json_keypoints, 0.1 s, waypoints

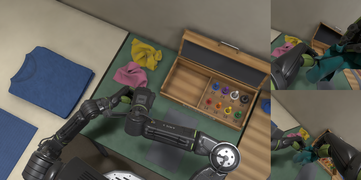R 436 43 1143, 17 4 -98, 95 26 18, 0, tips 16 47 122, 19 59 126, 5 55 126, -13 49 122, -28 50 109. L 470 59 1029, 21 -88 -42, -97 -23 1, 0, tips 17 -43 125, 23 -56 127, 4 -44 124, -13 -47 122, -27 -49 109. Base. Camera 84 -174 2371, 29 19 -94, 45 -89 -4
{"right": {"points": [415.5, 38.0, 1260.9, 426.9, 40.7, 1141.1, 445.9, 46.0, 1144.7], "thumb": [15.6, 47.5, 121.7], "index": [18.5, 59.5, 126.5], "middle": [4.5, 54.8, 125.7], "ring": [-12.8, 49.2, 122.0], "little": [-27.5, 50.1, 109.1]}, "left": {"points": [444.4, 165.1, 1078.8, 459.8, 56.6, 1028.9, 479.2, 61.3, 1028.7], "thumb": [17.1, -42.6, 125.1], "index": [22.7, -55.5, 126.7], "middle": [4.3, -44.3, 124.2], "ring": [-12.6, -47.3, 121.8], "little": [-27.2, -49.0, 109.4]}, "base": [0.0, 0.0, 0.000]}

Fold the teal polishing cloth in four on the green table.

{"right": {"points": [415.5, 38.4, 1261.4, 426.7, 41.2, 1141.5, 445.6, 46.6, 1145.1], "thumb": [19.5, 73.9, 106.7], "index": [19.2, 35.5, 116.2], "middle": [5.1, 43.7, 119.8], "ring": [-12.8, 49.0, 122.0], "little": [-27.3, 51.1, 109.1]}, "left": {"points": [442.7, 203.8, 1092.4, 455.7, 96.2, 1040.0, 475.2, 100.6, 1039.6], "thumb": [19.6, -80.1, 103.7], "index": [18.7, -31.2, 115.2], "middle": [5.4, -36.9, 119.8], "ring": [-12.6, -48.0, 121.8], "little": [-27.5, -49.8, 109.4]}}
